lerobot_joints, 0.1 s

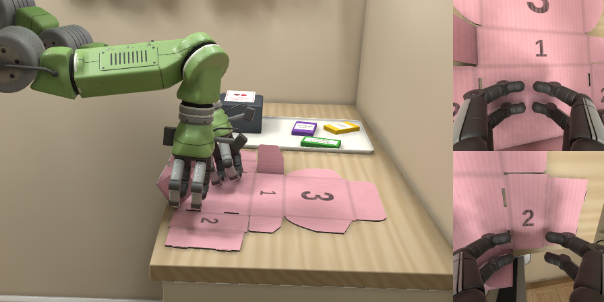R joints -8 -6 75 28 39 -125 143, 518 -158 31, -6 -10 -99, -2 -99 11, 49, tips 18 -33 131, 18 32 130, -18 32 131, -18 -31 131. L joints -19 -8 61 44 32 -89 131, 579 5 8, 33 -21 -92, -10 -98 18, 12, tips 18 14 131, 18 -14 130, -18 -12 128, -18 14 130. Torso joints 711. Base. Camera 643 -1129 481, -6 94 -34, 100 7 3
{"right_j1.pos": -8.2, "right_j2.pos": -6.5, "right_j3.pos": 74.8, "right_j4.pos": 28.2, "right_j5.pos": 38.6, "right_j6.pos": -125.4, "right_j7.pos": 142.8, "right_grip.pos": 39, "right_thumb_x.pos": 18.4, "right_thumb_y.pos": -32.5, "right_thumb_z.pos": 130.8, "right_index_x.pos": 18.4, "right_index_y.pos": 32.4, "right_index_z.pos": 130.4, "right_middle_x.pos": -18.4, "right_middle_y.pos": 32.5, "right_middle_z.pos": 130.6, "right_ring_x.pos": -18.4, "right_ring_y.pos": -31.5, "right_ring_z.pos": 130.7, "left_j1.pos": -18.7, "left_j2.pos": -7.7, "left_j3.pos": 60.9, "left_j4.pos": 43.8, "left_j5.pos": 31.6, "left_j6.pos": -89.1, "left_j7.pos": 130.6, "left_grip.pos": 9, "left_thumb_x.pos": 18.4, "left_thumb_y.pos": 13.8, "left_thumb_z.pos": 131.0, "left_index_x.pos": 18.4, "left_index_y.pos": -13.8, "left_index_z.pos": 130.4, "left_middle_x.pos": -18.4, "left_middle_y.pos": -11.6, "left_middle_z.pos": 128.3, "left_ring_x.pos": -18.4, "left_ring_y.pos": 13.5, "left_ring_z.pos": 130.5, "t1.pos": 711.0, "forward.pos": 0.0, "left.pos": 0.0, "turn_left.pos": 0.0}

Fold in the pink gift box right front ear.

{"right_j1.pos": -5.4, "right_j2.pos": 5.4, "right_j3.pos": 67.3, "right_j4.pos": 23.3, "right_j5.pos": 37.8, "right_j6.pos": -123.2, "right_j7.pos": 139.4, "right_grip.pos": 39, "right_thumb_x.pos": 18.4, "right_thumb_y.pos": -31.8, "right_thumb_z.pos": 130.8, "right_index_x.pos": 18.4, "right_index_y.pos": 32.7, "right_index_z.pos": 130.8, "right_middle_x.pos": -18.4, "right_middle_y.pos": 32.7, "right_middle_z.pos": 130.7, "right_ring_x.pos": -18.4, "right_ring_y.pos": -32.3, "right_ring_z.pos": 130.8, "left_j1.pos": -18.6, "left_j2.pos": -7.6, "left_j3.pos": 59.5, "left_j4.pos": 43.7, "left_j5.pos": 31.4, "left_j6.pos": -87.1, "left_j7.pos": 129.6, "left_grip.pos": 9, "left_thumb_x.pos": 18.4, "left_thumb_y.pos": 14.2, "left_thumb_z.pos": 130.9, "left_index_x.pos": 18.4, "left_index_y.pos": -13.9, "left_index_z.pos": 130.8, "left_middle_x.pos": -18.4, "left_middle_y.pos": -20.1, "left_middle_z.pos": 136.7, "left_ring_x.pos": -18.4, "left_ring_y.pos": 14.1, "left_ring_z.pos": 130.6, "t1.pos": 710.3, "forward.pos": 0.0, "left.pos": -0.1, "turn_left.pos": 0.0}
